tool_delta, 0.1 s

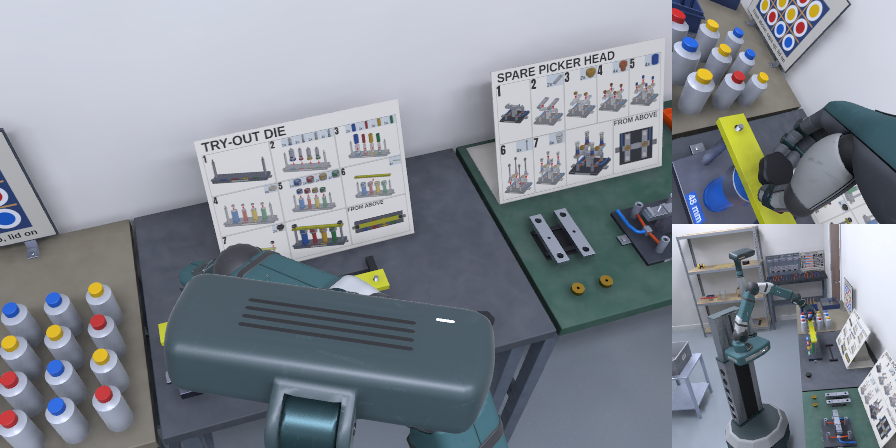R -228 960 605, 1 100 0, -70 1 71, 34, tips 15 23 124, 22 72 125, 4 71 125. Base. Camera 1166, -1 77 63, 100 1 0

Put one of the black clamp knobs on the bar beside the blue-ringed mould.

R542527502499501493485t501515497i499489498m500495499 B500500500
